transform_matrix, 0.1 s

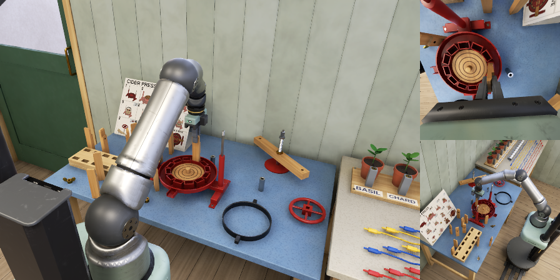R 647 82 181, 0 0 -100, 100 0 0, 9. Base. Camera -349 -397 832, 79 33 -51, 40 -92 2
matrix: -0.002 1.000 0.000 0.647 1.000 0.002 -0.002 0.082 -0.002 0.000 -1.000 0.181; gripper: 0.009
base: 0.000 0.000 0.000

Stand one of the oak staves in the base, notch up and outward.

matrix: -0.002 1.000 -0.001 0.647 1.000 0.002 -0.001 0.082 -0.001 -0.001 -1.000 0.173; gripper: 0.000
